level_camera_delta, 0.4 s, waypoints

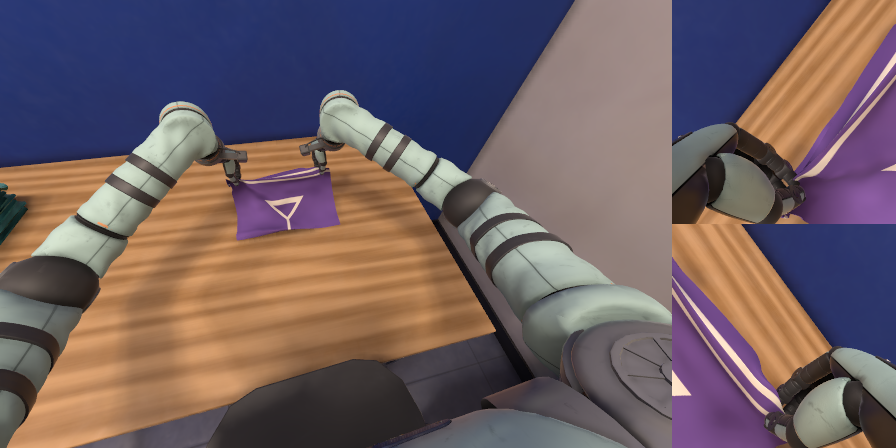R -23 424 494, 5 99 -12, -38 12 92, 0, tips 13 36 102, 18 48 105, 3 48 104. L -237 423 441, 1 99 -12, 11 -12 -99, 0, tips 15 -37 103, 17 -49 105, 3 -48 105. Base. Head -15 45. Camera 1340, 3 80 60, 100 -4 0

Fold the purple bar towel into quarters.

R492534532501502500500t502514494i500488496m500497498 L492534531500499500500t500486494i500511496m501505497 B500500500 E501500
